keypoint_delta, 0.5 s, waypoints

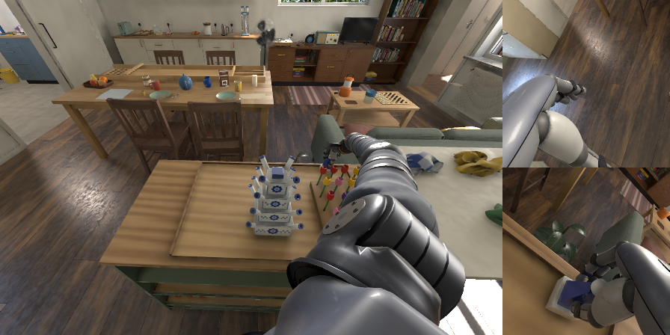R 389 636 725, 0 100 0, -5 0 100, 24, tips 15 26 125, 24 64 126, 6 66 125, -10 40 66, -21 39 59. L -553 253 43, 0 100 0, 72 0 -70, 96, tips 15 12 123, 21 -106 124, 4 -106 125, -13 -107 122, -28 -104 102. Base. Head -46 43. Camera 707, 0 68 73, 100 0 0

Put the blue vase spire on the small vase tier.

R499480501499500518500500482t503528490i497487494m500486495r500500495l501500495 L500500500 B500500500 E500500
